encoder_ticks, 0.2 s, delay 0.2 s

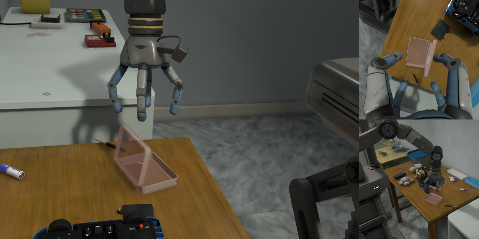R joints -60 61 71 11 54 -20, 221 418 133, -17 0 -98, 29 96 -5, 84, tips 0 -51 123, 45 0 123, 0 46 124, -46 0 123. Torso joints 242. Camera -399 555 420, 85 -28 -44, -27 -96 8
1365,2744,2852,2171,2657,1826,84,0,-51,123,45,0,123,0,46,124,-46,0,123,242

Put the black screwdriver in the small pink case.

1429,2743,2886,2335,2600,1958,58,0,-38,123,33,0,123,0,34,124,-35,0,124,242
